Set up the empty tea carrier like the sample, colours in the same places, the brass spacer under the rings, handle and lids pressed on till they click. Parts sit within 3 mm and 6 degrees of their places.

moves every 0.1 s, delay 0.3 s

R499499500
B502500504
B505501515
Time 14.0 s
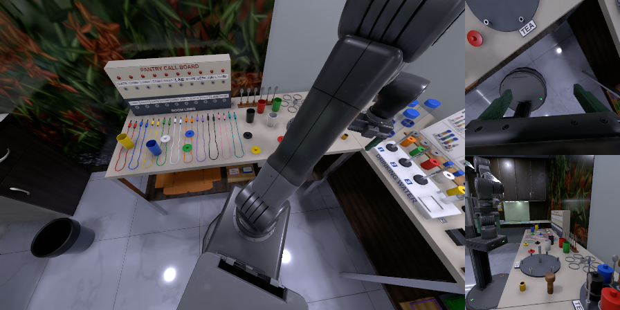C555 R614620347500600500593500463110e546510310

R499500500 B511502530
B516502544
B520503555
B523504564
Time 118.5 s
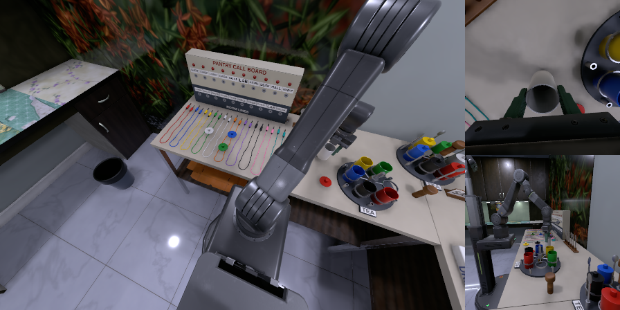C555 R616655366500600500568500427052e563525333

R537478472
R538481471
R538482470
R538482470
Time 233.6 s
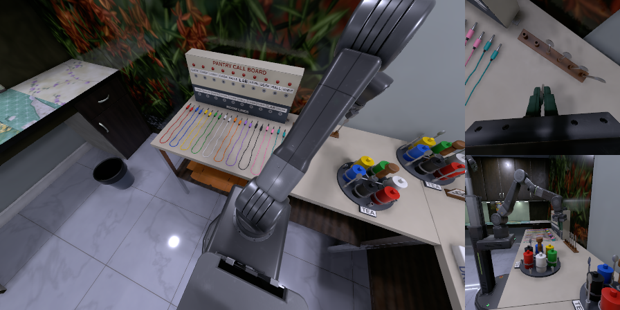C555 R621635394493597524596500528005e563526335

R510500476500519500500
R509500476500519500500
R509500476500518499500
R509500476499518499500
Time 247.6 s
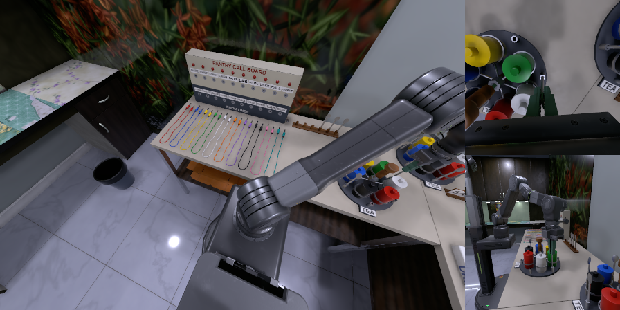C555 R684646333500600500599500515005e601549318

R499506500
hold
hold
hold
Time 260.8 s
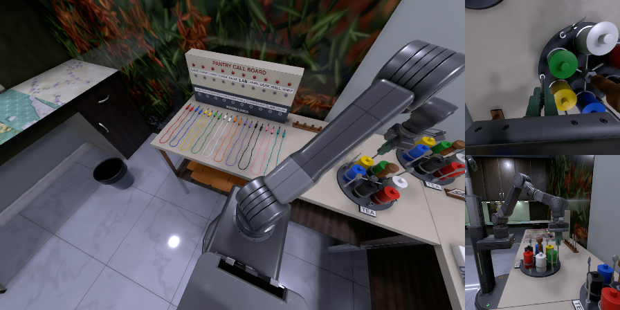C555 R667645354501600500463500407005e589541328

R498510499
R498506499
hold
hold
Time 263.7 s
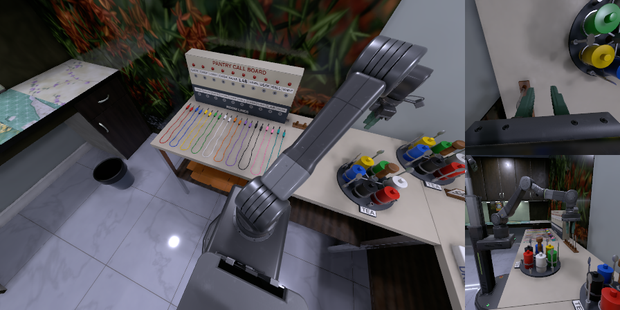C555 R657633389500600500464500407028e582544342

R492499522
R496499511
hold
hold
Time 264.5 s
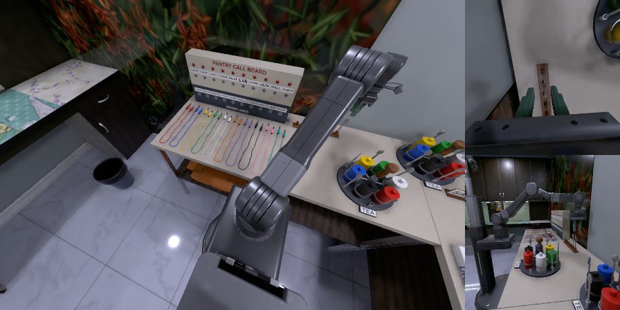C555 R651633408500600500465500406028e579552353

R497532499
R498536499
R499531500
R499520500
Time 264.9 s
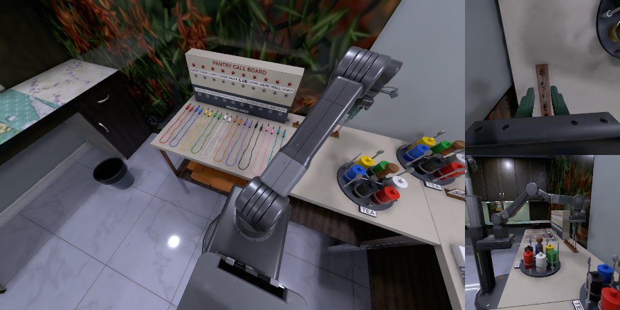C555 R651639408500600500465500406028e580553354

R498510499
hold
hold
R499498500500500500472
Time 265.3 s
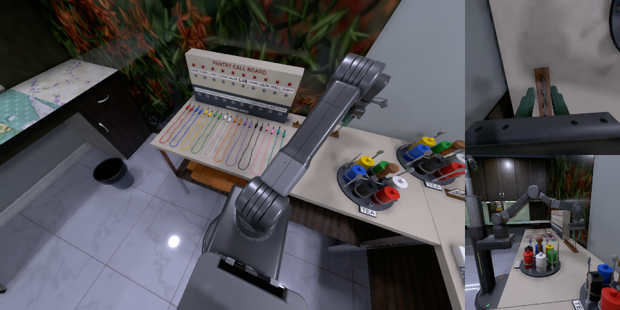C555 R650652408500600500465500406028e582558356

hold
R499499499
R499499499
hold
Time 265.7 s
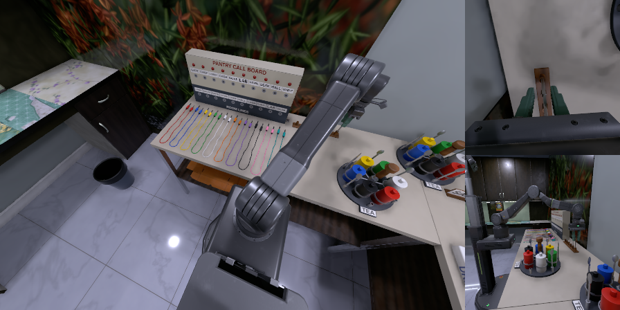C555 R650652408500600500465500406028e582558356

hold
hold
hold
R499488499
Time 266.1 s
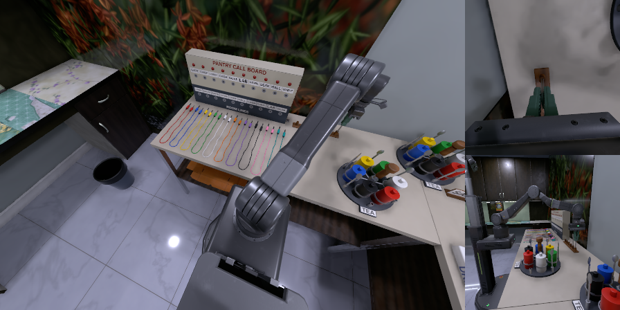C555 R650652408500600500465500406005e582558356

R499476499
R499462499
R498455497
R498452491
R498456483
R498462476
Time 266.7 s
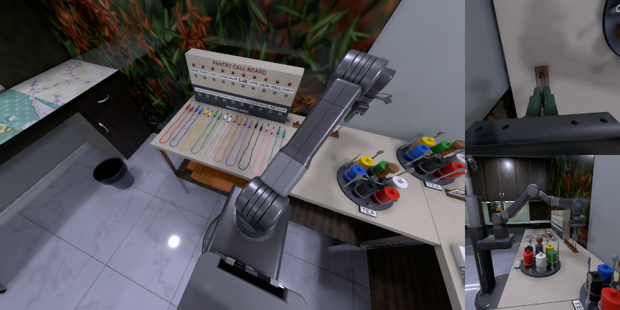C555 R650643407500600500465500406005e580554354

R498468469
R497474461
R497480454
R497485449
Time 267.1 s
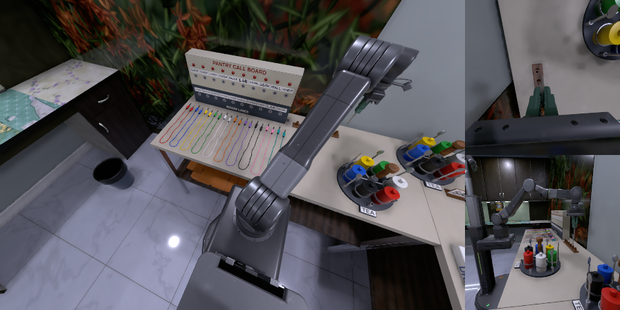C555 R650624401500600500465500406005e577544348

R497489446
R497491444
R497491444
R497491444500501500500
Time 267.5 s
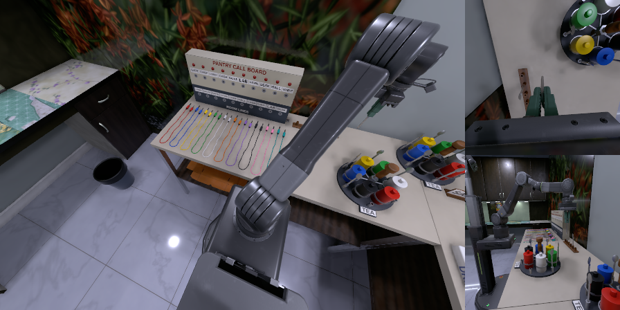C555 R650615382500600500465500406005e573532335

R497491444
R496491444
R497491444
R497492445
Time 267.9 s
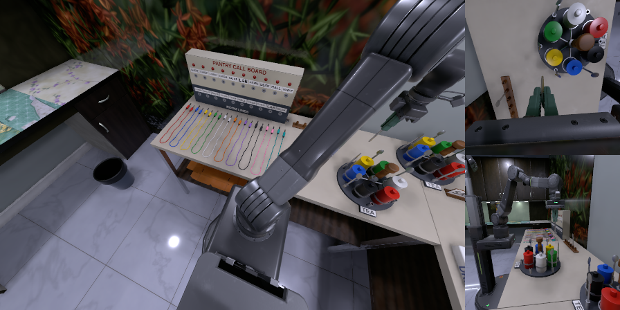C555 R649612358500600501464500407005e569523322

R497495447
R497500451
R497505456
R497512461
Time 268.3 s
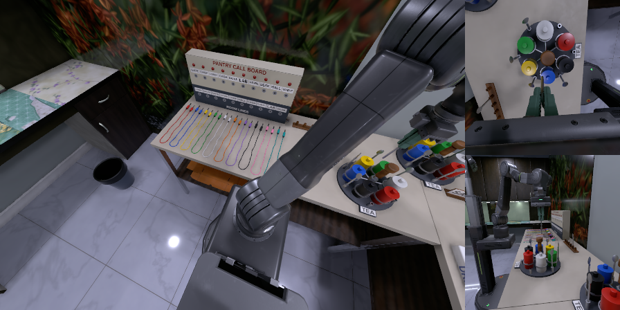C555 R648608334500600501464501407005e565517310

R498519465
R498527471
R498533478
R498538485
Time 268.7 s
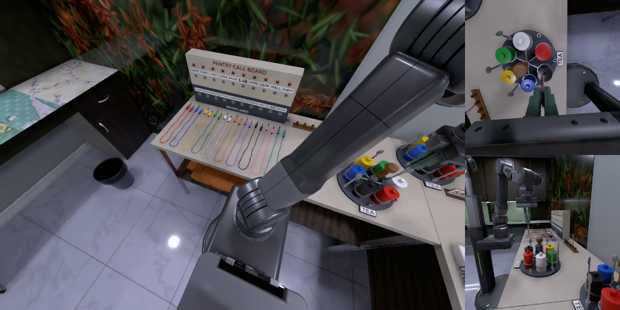C555 R647611314500600501464501407005e563515302

R499540490
R499533494500501500500
R499523498
R498511500
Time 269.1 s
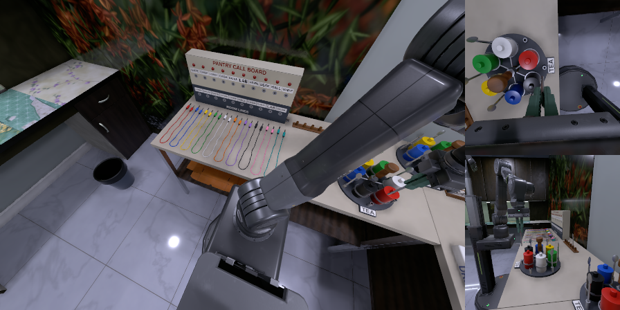C555 R647625304500600500464500407005e569517300

hold
hold
R499499500
hold
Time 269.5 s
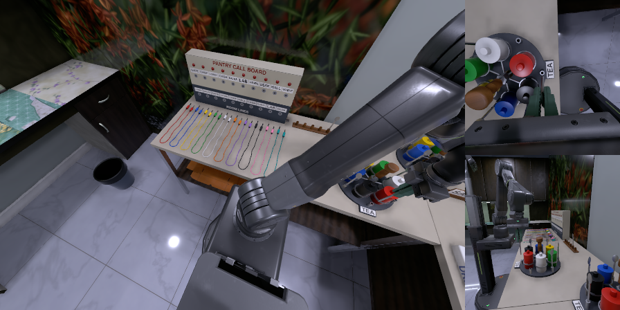C555 R647636303499600500463500407005e574520301

hold
R499500500
hold
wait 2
R499508500499500499500
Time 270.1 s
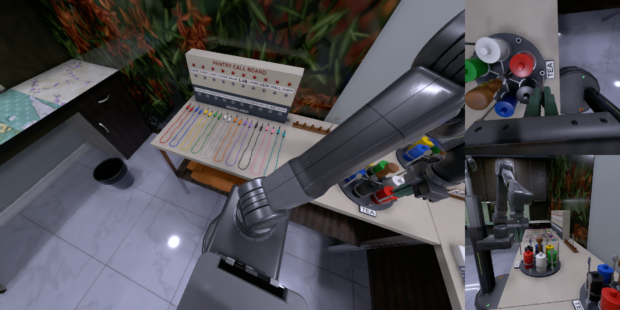C555 R647636303499600500463500407005e574520301

R498517501499499498500
R498519501500499498500
R499515500
R499511500
R498509500
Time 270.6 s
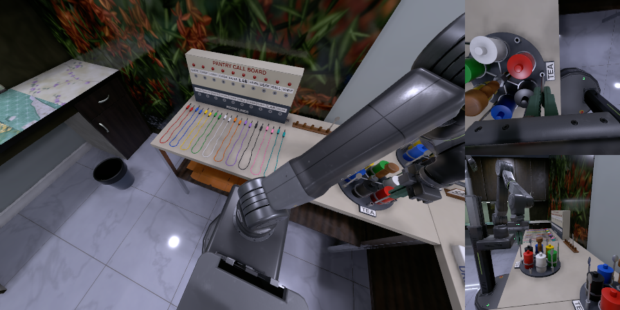C555 R646641303501600500464500407005e576521302

R499508500
R499508500
R499510500
R499510500
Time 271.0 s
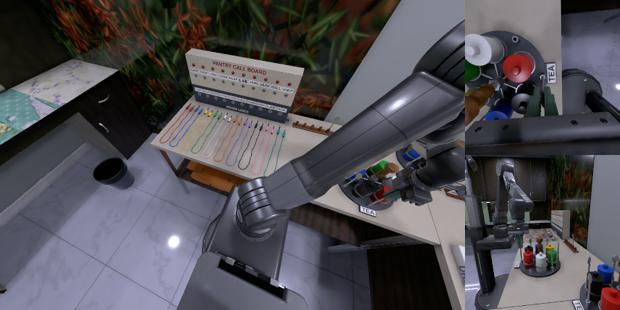C555 R646646303501600500464500407005e578523303

R499506500
hold
hold
R499500500
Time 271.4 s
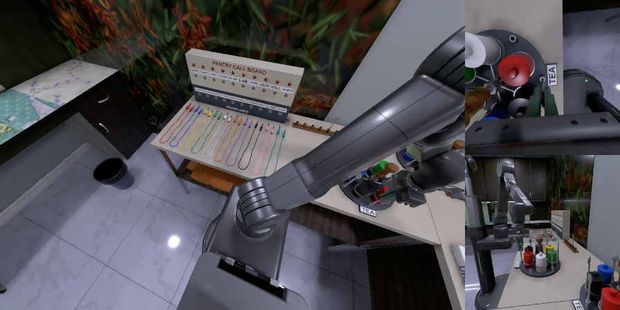C555 R646651303501600500464500407005e581525303

R499501500500500500516
hold
hold
hold
hold
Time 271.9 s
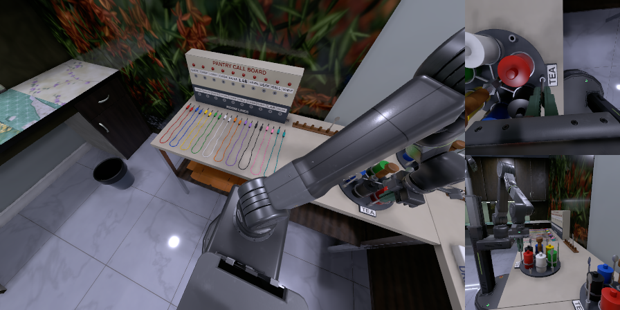C555 R646651303501600500464500407005e581525303

hold
R499489500
R499478500
R499465500
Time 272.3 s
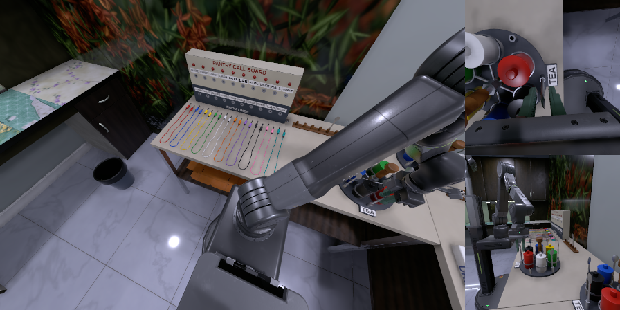C555 R646651303501600500464500407021e581525303

R499457501500500500507
R498456507
R498463515
R498475527
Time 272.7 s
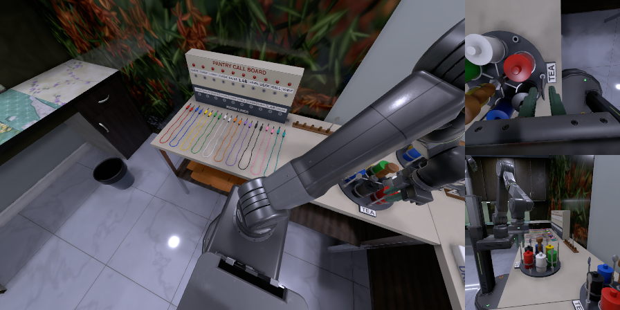C555 R646643303502600500464500407021e576522302

R497485537
R496495546
R496501551
R496504553
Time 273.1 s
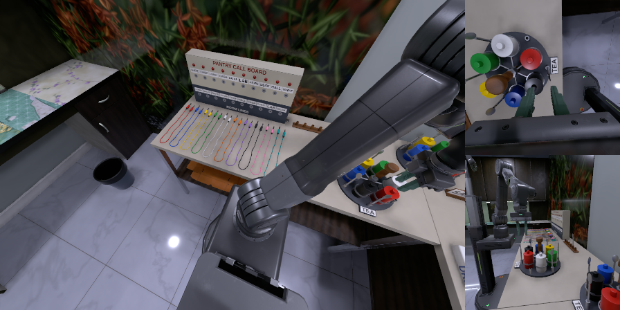C555 R646627310502600500464501407028e568517303

R496504553
R496504553
R496503554
R495503554
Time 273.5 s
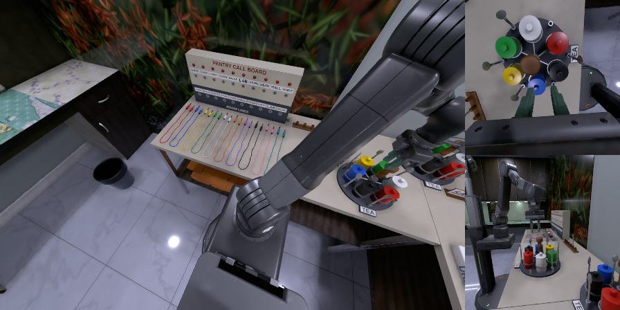C555 R645626328501600499464500407028e568519312

R495503553
R496504552501499501500
R496504553
R495503553
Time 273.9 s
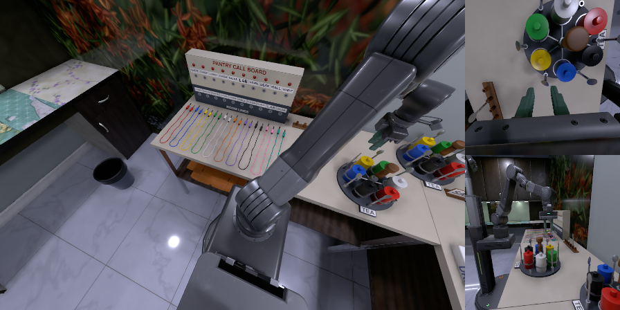C555 R643628355501600499464500407028e569523323

R495503553
R496503552
R496503552
R496503550
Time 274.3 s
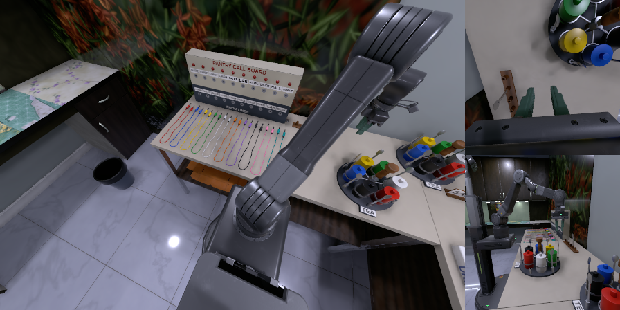C555 R642630378500600500465500406028e571530335

R496503546
R496502534
R497501522
R498499510
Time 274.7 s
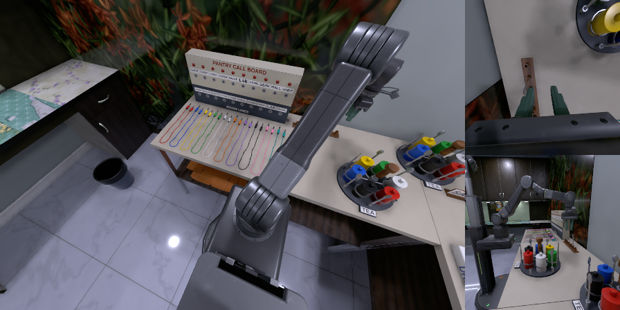C555 R641632401500600500465500406028e572540347

hold
hold
hold
hold
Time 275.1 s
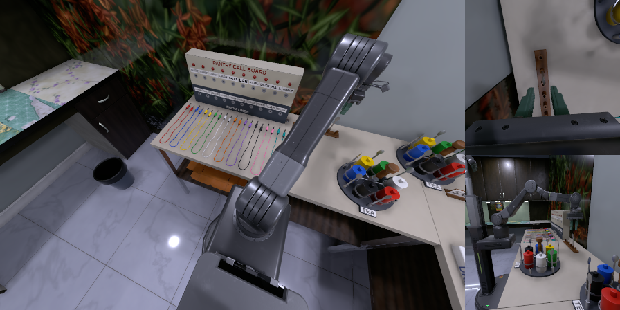C555 R640633411500600500465500406028e572546354

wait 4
R499510499
R499522499
R499532499
R499535499
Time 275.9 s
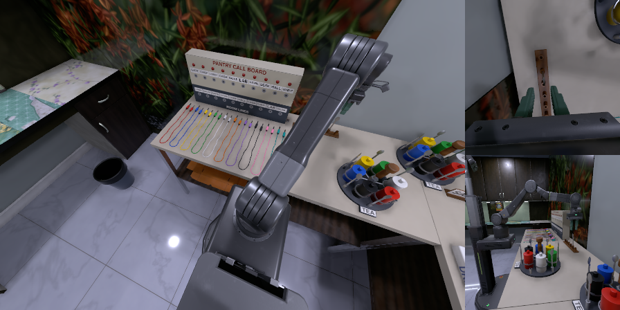C555 R640633411500600500465500406028e572546354

R499530499
R499521499
R499510499
R499502500
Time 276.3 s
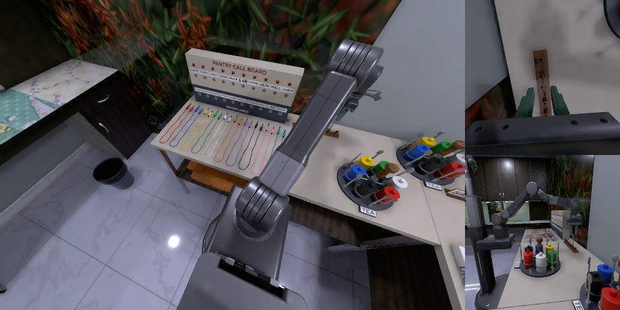C555 R640644411500600500465500406028e575551356

hold
R499499500500500500472
hold
R499499499
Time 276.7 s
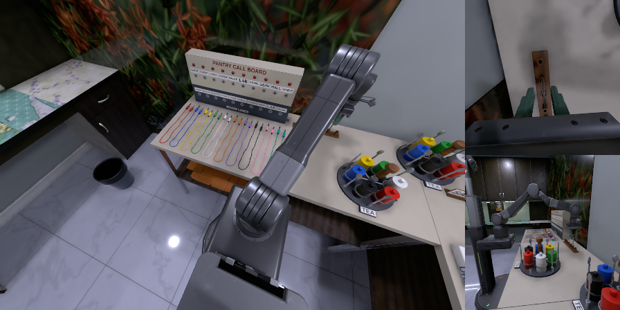C555 R640652411500600500465500406028e575553357

hold
hold
hold
hold
hold
